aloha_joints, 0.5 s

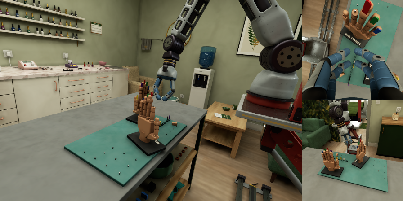R joints -17 32 125 43 27 -39, 599 209 206, -4 31 -95, 96 28 5, 8, tips 18 -13 147, 18 12 147, -18 13 146, -18 -12 146. Torso joints 557. Camera 269 859 412, 49 -82 -30, -84 -53 9
[-0.303, 0.562, 2.177, 0.749, 0.464, -0.677, 0.07, 0.018, -0.013, 0.147, 0.018, 0.012, 0.147, -0.018, 0.013, 0.146, -0.018, -0.012, 0.146, 0.557]

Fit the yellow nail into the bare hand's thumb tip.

[-0.151, 0.772, 2.146, 1.120, 0.376, -0.941, 0.07, 0.018, -0.012, 0.146, 0.018, 0.012, 0.146, -0.018, 0.013, 0.146, -0.018, -0.012, 0.147, 0.557]
